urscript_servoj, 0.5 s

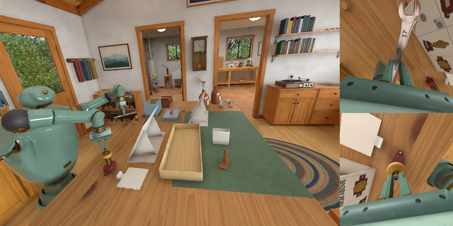R joints 138 6 -120 89 150 -83 143, 507 -7 157, 0 0 -100, -79 -61 0, 16. L joints 132 71 -94 112 158 -137 137, 443 366 230, 0 0 -100, 68 -73 0, 16. Torso joints 210. Base. Camera 1072 -623 630, -22 91 -36, 98 20 -8
servoj([2.4111, 0.1123, -2.0898, 1.5558, 2.6253, -1.4419, 2.4897]) # right
rq_move(218) # right
servoj([2.3000, 1.2475, -1.6354, 1.9467, 2.7624, -2.3895, 2.3954]) # left
rq_move(217) # left
set_torso([0.210])
set_base([0.000, 0.000, 0.0000])

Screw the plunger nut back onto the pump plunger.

servoj([2.4129, 0.1129, -2.0881, 1.5524, 2.6310, -1.4481, 2.4877]) # right
rq_move(164) # right
servoj([2.2987, 1.2470, -1.6351, 1.9466, 2.7610, -2.3887, 2.3949]) # left
rq_move(255) # left
set_base([0.000, 0.000, 0.0001])
